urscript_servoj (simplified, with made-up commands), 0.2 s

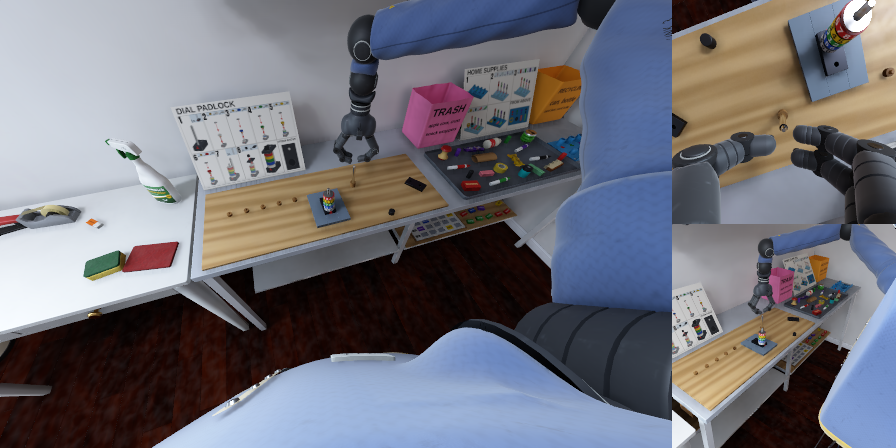R joints 113 37 -119 102 -71 16 79, 786 -232 128, 0 3 -100, 30 95 3, 18, tips 0 -21 158, 15 19 159, -15 19 160. Torso joints 630. Base. Camera 130 -21 638, 60 -13 -79, -21 -98 0
servoj([1.9771, 0.6536, -2.0786, 1.7723, -1.2352, 0.2733, 1.3874])
rq_move(226)
set_thumb([0.000, -0.021, 0.158])
set_index([0.015, 0.019, 0.159])
set_middle([-0.015, 0.019, 0.160])
set_torso([0.630])
set_base([0.000, 0.000, 0.0000])

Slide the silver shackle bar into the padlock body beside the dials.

servoj([1.9569, 0.6531, -2.0803, 1.7692, -1.2245, 0.2565, 1.3865])
set_index([0.015, 0.019, 0.160])
set_middle([-0.015, 0.020, 0.160])
